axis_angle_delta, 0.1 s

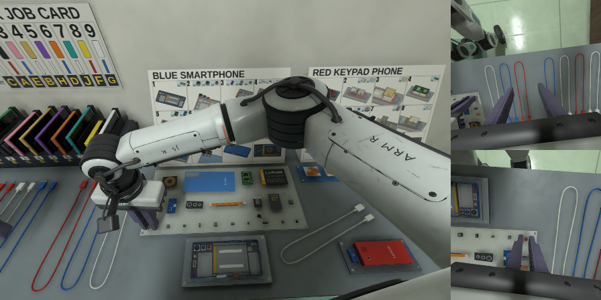R 406 109 24, 1 0 -100, 30 95 0, 14. L 397 365 165, 0 0 -100, 20 98 0, 60. Base. Camera 147 -21 526, 66 -18 -73, -26 -97 0

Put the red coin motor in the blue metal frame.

right position: 0.0 0.0 -0.3
left position: 0.0 0.0 0.0
